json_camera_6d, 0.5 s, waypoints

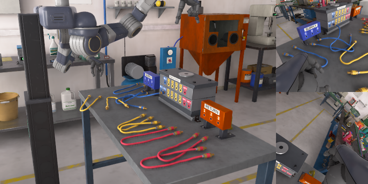R 236 -335 1278, 0 95 30, 92 -12 38, 72, tips 15 -12 123, 15 106 124, 6 43 74, -10 40 66, -21 39 60. L -286 -122 1901, 0 98 -22, -100 0 0, 19, tips 15 -23 124, 15 -71 125, 6 -43 74, -10 -40 66, -22 -39 60. Base. Camera 1445, 0 -95 -31
{"right": {"position": [0.236, -0.335, 1.278], "rotation": [-0.400, -0.279, 0.873, 0.916, -0.120, 0.382], "gripper": 0.072, "thumb": [0.015, -0.012, 0.123], "index": [0.015, 0.106, 0.124], "middle": [0.006, 0.043, 0.074], "ring": [-0.010, 0.040, 0.066], "little": [-0.021, 0.039, 0.060]}, "left": {"position": [-0.286, -0.122, 1.901], "rotation": [-0.004, -0.222, -0.975, -1.000, 0.000, 0.004], "gripper": 0.019, "thumb": [0.015, -0.023, 0.124], "index": [0.015, -0.071, 0.125], "middle": [0.006, -0.043, 0.074], "ring": [-0.010, -0.040, 0.066], "little": [-0.022, -0.039, 0.060]}, "base": [0.000, 0.000, 0.000]}

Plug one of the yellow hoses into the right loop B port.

{"right": {"position": [0.235, -0.335, 1.279], "rotation": [-0.400, -0.278, 0.873, 0.916, -0.120, 0.382], "gripper": 0.072, "thumb": [0.015, -0.012, 0.123], "index": [0.016, 0.106, 0.124], "middle": [0.006, 0.043, 0.074], "ring": [-0.010, 0.040, 0.066], "little": [-0.021, 0.039, 0.060]}, "left": {"position": [-0.286, -0.122, 1.902], "rotation": [-0.004, -0.222, -0.975, -1.000, 0.000, 0.004], "gripper": 0.019, "thumb": [0.015, -0.023, 0.124], "index": [0.015, -0.071, 0.126], "middle": [0.006, -0.044, 0.074], "ring": [-0.010, -0.041, 0.066], "little": [-0.021, -0.039, 0.060]}, "base": [-0.005, -0.044, 0.002]}
